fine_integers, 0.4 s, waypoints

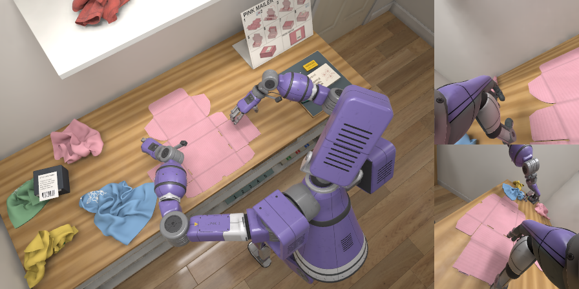R 526 -79 908, 0 0 -100, 9 100 0, 96, tips 15 -12 123, 21 106 124, 4 106 125, -13 107 122. L 619 360 907, 20 7 -98, -92 -33 -21, 26, tips 15 -18 109, 16 -75 108, 6 -44 73, -10 -40 64. Base. Camera 31 455 2212, 32 -24 -92, -57 -82 2
52561,-7897,90789,1436,31371,-7,9600,1496,-1208,12305,2111,10566,12423,395,10633,12532,-1255,10671,12162,61931,35951,90745,-24255,17026,-1796,2569,1531,-1840,10909,1618,-7465,10840,610,-4353,7274,-988,-4030,6449,0,0,0

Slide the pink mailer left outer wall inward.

52570,-7872,90792,1435,31371,-9,9600,1492,-1200,12307,2112,10562,12425,393,10631,12533,-1256,10666,12164,62148,36073,89530,-24253,17022,-1796,3014,1624,-1505,10667,1627,-7873,10756,610,-4358,7458,-989,-4033,6635,-18,16,0
